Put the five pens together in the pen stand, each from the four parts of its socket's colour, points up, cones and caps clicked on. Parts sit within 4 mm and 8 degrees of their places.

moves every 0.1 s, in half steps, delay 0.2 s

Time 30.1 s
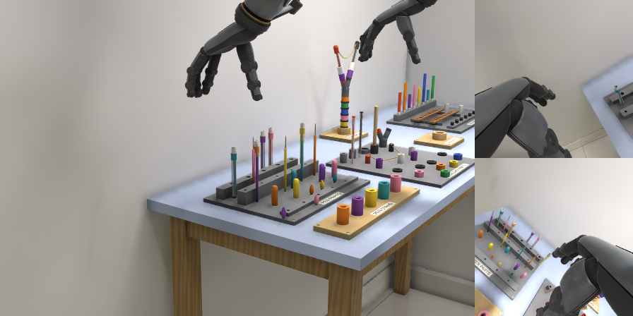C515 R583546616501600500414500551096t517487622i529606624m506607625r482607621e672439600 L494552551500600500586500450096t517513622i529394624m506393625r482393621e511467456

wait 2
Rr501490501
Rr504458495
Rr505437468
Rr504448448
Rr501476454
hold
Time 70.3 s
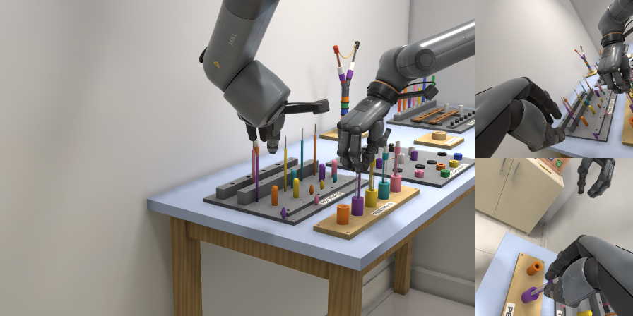C515 R560594564497600501415498447004t516536624i524556624m506557625r487541560e661510587 L512568524510586550508550414014t517468624i525438624m506438625r486437621e518479417

hold
R500504500t501505498i500498499m500497499
Rt500502500i500499500m500499500
Rt500499500i500501500m500501500
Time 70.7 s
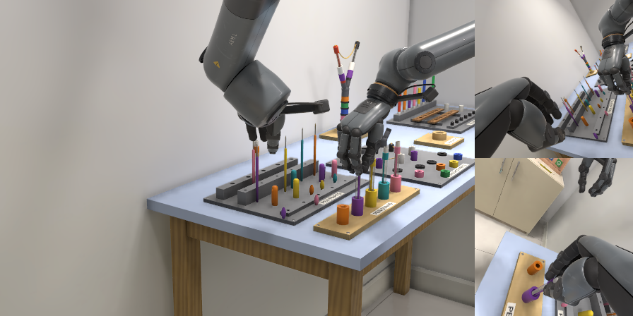C515 R560595564497600501415498447006t517535624i524556624m506558625r487541560e660510587 L512568523510586550508550414014t517468624i525438624m506438625r486437621e518479417

Rt500499500i500502500m500501500
R500502500t500498500i500502500m500502500
R500500500t500498500i500503500m500503500
Rt500494499i501506500m500506499r500500501
Rt500494499i501506500m500506499r500499504
Rm500504500r500499505
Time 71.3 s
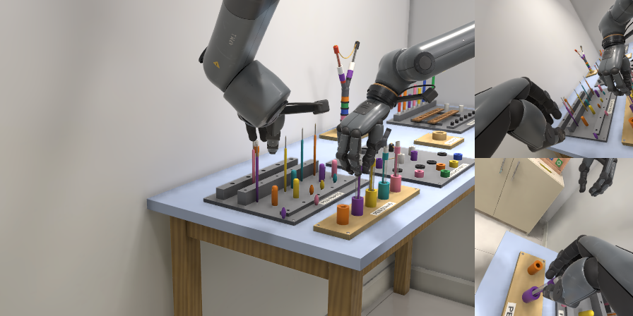C515 R560595564497600501415498447012t517532624i525560624m506561625r487541560e660510587 L512568524510586550508550414014t517468624i525438624m506438625r486437621e518479417

R500498500t500498500r500499505
R500480500i500501500
R500458500t500501500
R499446503500502500500r500500501
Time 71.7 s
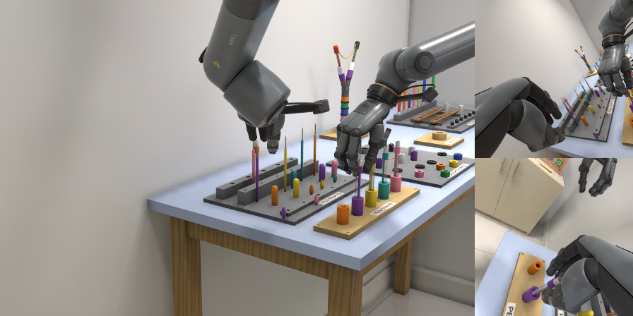C515 R560593564497600501415498447021t516528624i525564624m506565625r487540566e661510587 L512568524510586550508550414014t517468624i525438624m506438625r486437621e518479417

R494446508500506500500
R477452520500514500500
R456462535499524498500
R442474548497530499500
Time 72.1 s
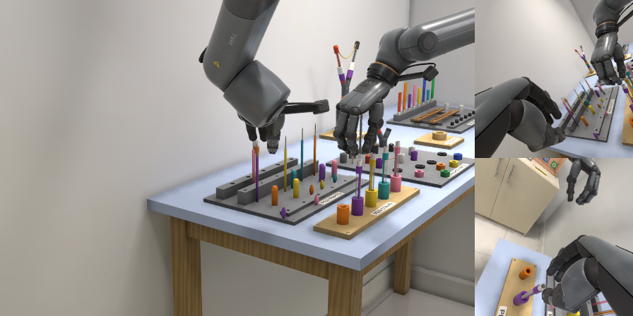C515 R557582566497600501412498452020t517529623i525565624m506565625r487540567e663507589 L512568523510586550508550414014t517468624i525438624m506438625r486437621e518479417

R434484557497532499500
R430492558500534500500
R428496558502536499500
R430500558500534500500
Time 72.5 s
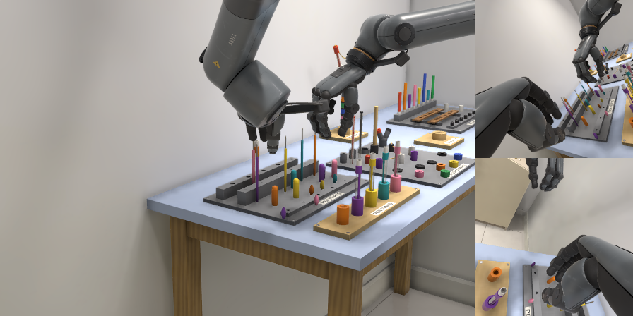C515 R543578578498600501403498474020t517529623i525565624m506565625r487540567e654512587 L512568524510586550508550414014t517468624i525438624m506438625r486437621e518479417

R431500560500534500500
R431504560500534500500
R430506558500536500500
R432510555500534500500
